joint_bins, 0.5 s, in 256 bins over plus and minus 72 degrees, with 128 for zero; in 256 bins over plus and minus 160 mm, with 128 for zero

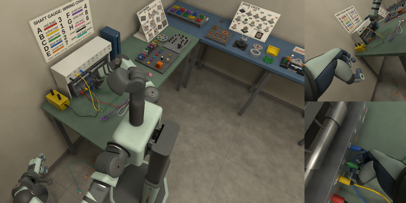R joints 105 32 25 77 26 5 88, 624 -357 888, 70 35 -63, -19 -76 -63, 1, tips 13 29 90, 15 48 92, 6 37 53, -9 36 47. L joints 148 101 49 117 59 -32 -98, 392 302 1100, 4 -41 -91, -67 67 -33, 14, tips 14 -21 90, 14 -58 92, 5 -37 62, -8 -34 56. Torso joints 807. Base. Camera -157 462 2106, 19 -59 -79, -91 -40 8

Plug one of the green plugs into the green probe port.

126 126 129 121 128 123 127 0 128 128 128 128 128 127 128 128 128 128 128 128 128 127 127 128 127 128 128 42 128 128 128 128 128 128 128 128 128 128 128 128 128 128 128 128
